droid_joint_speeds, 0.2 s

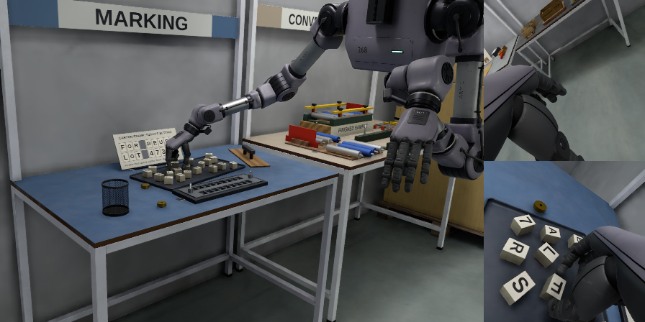R joints -6 46 74 55 -36 -10, 413 -609 36, 0 0 -100, 99 -10 0, 21, tips 15 22 124, 23 71 126, 5 44 75, -11 40 66, -27 38 60. L joints -4 7 139 -9 -101 23, 380 331 260, 1 0 -100, -91 -42 -1, 96, tips 15 12 123, 26 -105 124, 5 -106 125, -16 -106 122, -40 -102 103. Torso joints 509. Base. Camera 1109 854 501, -54 -80 -26, -83 55 5

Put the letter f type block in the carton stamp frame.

[0.05, -0.03, -0.07, 0.04, -0.02, -0.10, 0.86, 0.000, 0.015, 0.000, -0.005, -0.020, 0.000, 0.000, 0.000, 0.000, 0.000, 0.000, 0.000, 0.000, 0.000, 0.000, 0.00, 0.00, 0.00, 0.00, 0.00, 0.00, 0.00, 0.000, 0.000, 0.000, 0.000, 0.000, 0.000, 0.000, 0.000, 0.000, 0.000, 0.000, 0.000, 0.000, 0.000, 0.000, 0.000, 0.000, 0.000, 0.00]
